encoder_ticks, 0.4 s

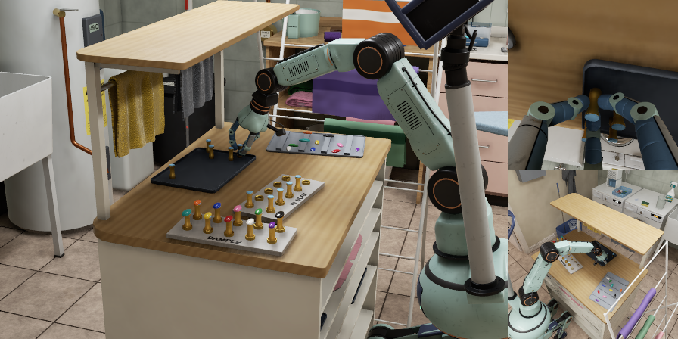R joints 19 19 84 7 38 -84, 614 -193 884, 43 -13 -89, 44 89 9, 11, tips 0 -13 147, 13 8 147, -11 6 147. Torso joints 82. Base. Camera -60 1735 1600, 29 -89 -36, -95 -31 0
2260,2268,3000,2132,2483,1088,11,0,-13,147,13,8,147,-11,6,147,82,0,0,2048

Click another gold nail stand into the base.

2259,2257,2995,2128,2498,1093,0,0,-2,141,-2,-2,138,4,-2,138,82,0,0,2048
